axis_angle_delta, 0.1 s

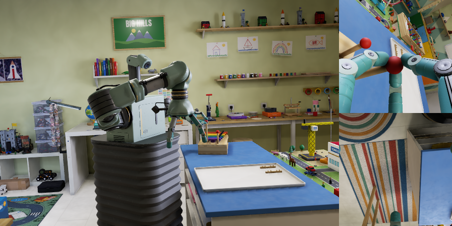R 443 -274 330, 0 0 -100, 0 100 0, 142, tips 0 -82 147, 71 41 147, -71 41 147. L 28 757 237, 97 4 -22, 22 1 98, 17, tips 0 16 146, 16 -9 146, -13 -8 146. Base. Camera 1025 -1242 557, -54 83 -11, 84 54 -5

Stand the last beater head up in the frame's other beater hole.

right position: 0.0 0.0 0.0; index: 0.0 0.0 0.0
left position: 0.0 0.1 -0.3; rotation: 0.65 0.75 0.12 0.2; gripper: 0.2; thumb: 0.1 -0.9 -0.4; index: -1.1 0.8 -0.6; middle: 1.0 0.5 -0.5
base: 0.0 0.0 0.0
